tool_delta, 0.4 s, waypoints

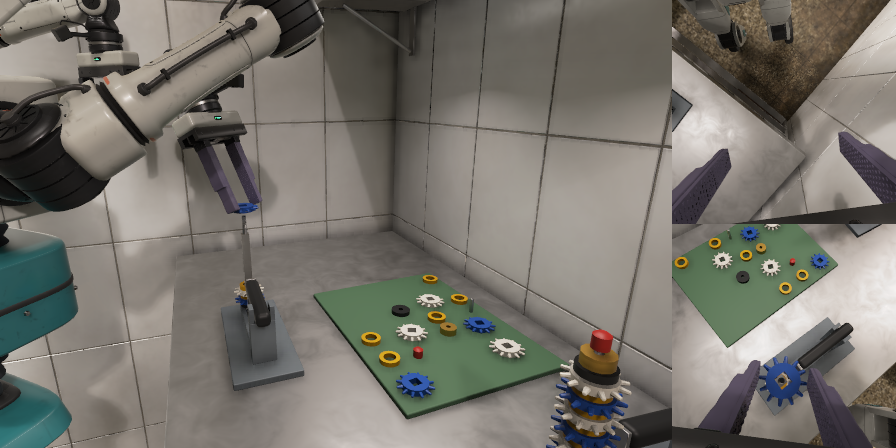R -171 180 749, 38 91 -19, -44 0 -90, 56. L -473 72 937, 0 100 0, -92 0 39, 128. Base. Camera 1272, 0 29 96, 100 1 0

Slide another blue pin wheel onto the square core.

R464499578500500499496 L500500500 B500500500
